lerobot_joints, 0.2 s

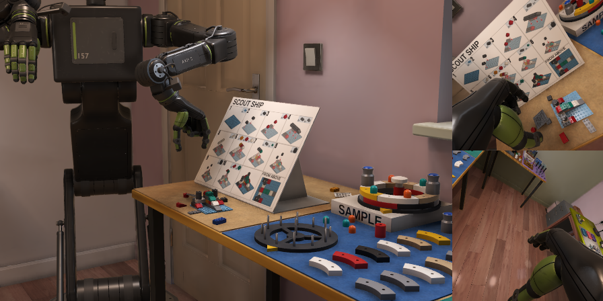R joints 75 44 -58 117 -125 98 -120, 493 -166 352, 0 0 -100, 100 0 0, 96, tips 15 -12 123, 21 106 124, 4 106 125, -13 107 122, -28 104 102. L joints 81 28 -98 81 73 -112 163, 492 232 164, 1 0 -100, 33 -94 0, 40, tips 15 -9 124, 15 -85 125, 6 -43 75, -10 -41 66, -22 -39 59. Torso joints 474. Base. Camera 1998 -6 416, -96 21 -17, 22 98 -1
{"right_j1.pos": 75.5, "right_j2.pos": 43.6, "right_j3.pos": -57.9, "right_j4.pos": 116.9, "right_j5.pos": -124.7, "right_j6.pos": 98.2, "right_j7.pos": -119.7, "right_grip.pos": 100, "right_thumb_x.pos": 14.9, "right_thumb_y.pos": -12.0, "right_thumb_z.pos": 123.1, "right_index_x.pos": 21.1, "right_index_y.pos": 105.6, "right_index_z.pos": 124.2, "right_middle_x.pos": 3.9, "right_middle_y.pos": 106.3, "right_middle_z.pos": 125.3, "right_ring_x.pos": -12.5, "right_ring_y.pos": 106.7, "right_ring_z.pos": 121.6, "right_little_x.pos": -28.2, "right_little_y.pos": 104.4, "right_little_z.pos": 102.2, "left_j1.pos": 81.0, "left_j2.pos": 27.7, "left_j3.pos": -98.2, "left_j4.pos": 81.1, "left_j5.pos": 72.9, "left_j6.pos": -111.8, "left_j7.pos": 163.2, "left_grip.pos": 42, "left_thumb_x.pos": 14.8, "left_thumb_y.pos": -9.1, "left_thumb_z.pos": 124.5, "left_index_x.pos": 15.0, "left_index_y.pos": -84.7, "left_index_z.pos": 125.4, "left_middle_x.pos": 5.9, "left_middle_y.pos": -43.4, "left_middle_z.pos": 74.6, "left_ring_x.pos": -10.0, "left_ring_y.pos": -40.5, "left_ring_z.pos": 65.5, "left_little_x.pos": -21.7, "left_little_y.pos": -38.9, "left_little_z.pos": 59.3, "t1.pos": 474.3, "forward.pos": 0.0, "left.pos": 0.0, "turn_left.pos": 0.0}

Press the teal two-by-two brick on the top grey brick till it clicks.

{"done": true}
